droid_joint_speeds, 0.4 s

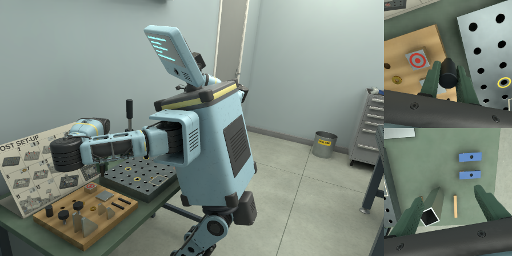R joints 114 94 -79 128 95 -94 27, 344 -437 211, 14 1 -99, 13 -99 1, 82. L joints 103 51 -90 120 83 -87 37, 415 219 88, 0 0 -100, -53 -85 0, 24. Torso joints 457. Base. Camera -402 1018 719, 40 -85 -35, -89 -45 6

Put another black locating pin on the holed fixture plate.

[0.00, 0.00, 0.00, 0.00, 0.00, 0.00, 0.00, 0.26, -0.02, -0.70, -0.01, -0.14, -0.04, -0.06, 0.56, 1.00, -0.001, 0.000, 0.000, 0.000]
